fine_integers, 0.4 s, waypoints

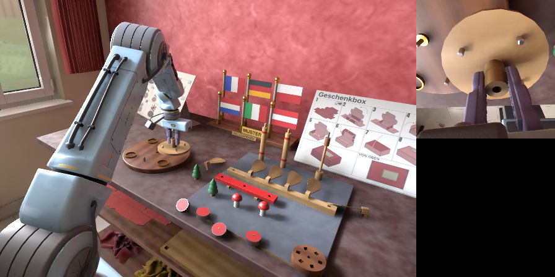R 592 280 106, 0 -1 -100, 20 -98 1, 21. Base. Camera -16 -336 500, 74 54 -41, 60 -80 3
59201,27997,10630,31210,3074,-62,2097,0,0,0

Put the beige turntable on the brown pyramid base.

59247,37281,9787,31148,3622,-104,0,2,24,0
